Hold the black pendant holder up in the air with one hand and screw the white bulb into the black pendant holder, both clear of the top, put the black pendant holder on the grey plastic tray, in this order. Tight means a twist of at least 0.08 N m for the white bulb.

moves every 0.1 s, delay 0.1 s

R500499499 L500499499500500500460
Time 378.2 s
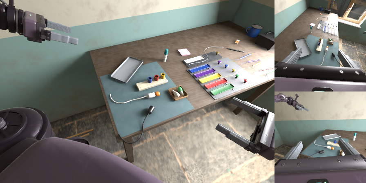C551 R566584297426507567567499574110e605597177 L445557358577550539551489415110e382536251

L504501499499499500460
L511503500497497501460
L522507502494494502500
L534512505490490503500
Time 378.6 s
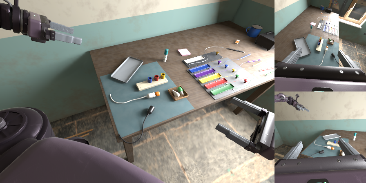C551 R566584298426507567567499574110e605597177 L450559359575553540555485418100e382535254

L542516506488488504460
L546520506488488504460
L547523506488488503462
L546524506488488503500
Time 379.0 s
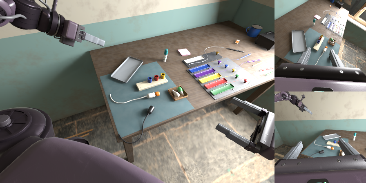C551 R566584298426507567567500574110e605597177 L470568362564565542570474434043e382535271

L545525506488488503500
L545527506489489504500
L543527506490489503500
L540526505490490503500
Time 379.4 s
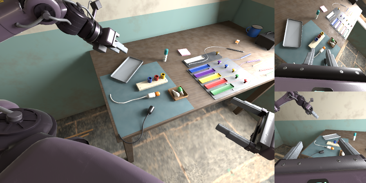C551 R566584297426507567567500574110e604597177 L490580365553575540582467452034e391547302

L539526504490490503500e549544558
L541528503490490503500e552526547
L543530503489490504500e552511540
L543532503489489504500e550501533
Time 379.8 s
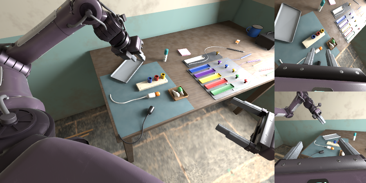C551 R566584297426507567567499574110e604596176 L508593368544584533589465471034e413560323

L543532504489488503500e549495527
L541533504489488503500e548492522
L540534504488488503500e548491518
R499500498 L538534503487488503500e549489514
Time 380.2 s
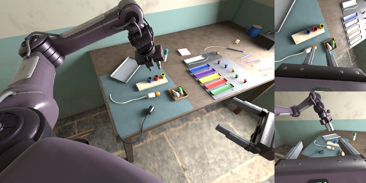C551 R565584297426507567567499574110e604597176 L527609370533591524594467495034e434557333

L537534503487488503500e551488510
L535534503488487503500e555490507
L532533502487487503500e556500502
L528530501487487503500e555507497
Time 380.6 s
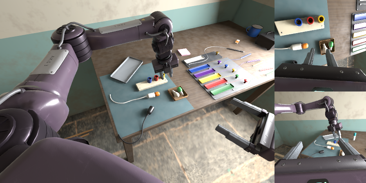C551 R565584297426507567567500574110e604596176 L543624371524596511595474519034e458553336

L523529499487487503500e553504493
L518527497487487503500e552501489
L513521498488488503500e551502485
L508516497490490503500e545502482
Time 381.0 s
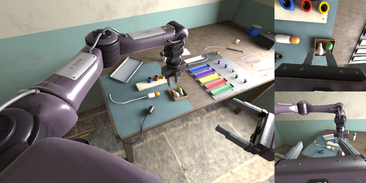C551 R565585297426507567567499574110e603597176 L552637371518598495590486542034e480555331

L504510498493493502500e536503483
L502503499497496500500e520502491
L499501499499498500500
hold
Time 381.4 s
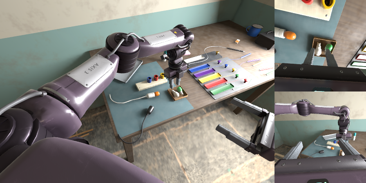C551 R565584297426507567567499574110e603596176 L553639371517598489587491549034e489555328

hold
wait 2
L497499498
L496499497
L495498496
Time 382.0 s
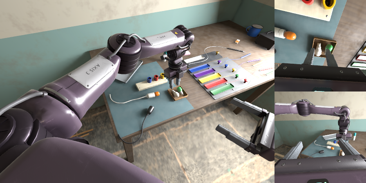C551 R565584297426507567567500574110e603596176 L553639371516598489587491549034e488555328

hold
hold
hold
L499501498499501500494
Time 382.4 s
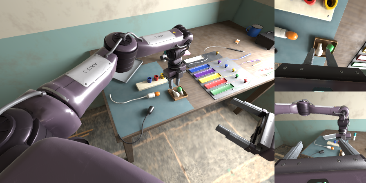C551 R565584297426507567567500574110e604596176 L553639370517598490587491549034e487555328

L498504498499502501500e515501492
L497507497499503502500e523504487
L499506498499504502500e531509481
L500507498499504503500e531511478
